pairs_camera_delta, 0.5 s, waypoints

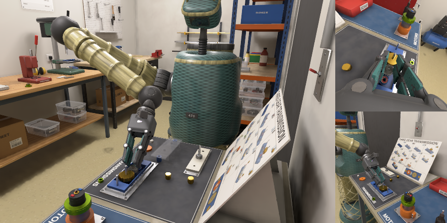R -108 147 702, -20 85 -49, -96 -9 25, 22. Camera 429, 1 -95 -32

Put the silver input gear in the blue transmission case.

position x=+51 y=-47 z=+6 rotation rx=+0.6 ry=+4.7 rz=+1.4
